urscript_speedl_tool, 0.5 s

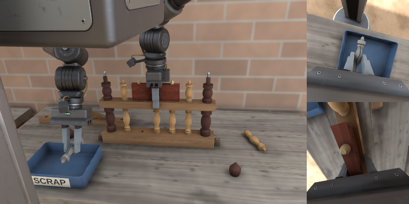R -1 334 749, 0 100 0, 14 0 99, 36. L -259 412 603, -5 94 -34, -99 0 14, 22. Camera 495, -2 41 91, 100 4 0

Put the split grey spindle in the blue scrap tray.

speedl(in_tool([0.000, 0.000, -0.048, 0.00, 0.00, 0.00]), a=5) # right
rq_move(128) # right
speedl(in_tool([-0.032, -0.001, 0.091, 0.00, 0.00, 0.00]), a=5) # left
rq_move(255) # left
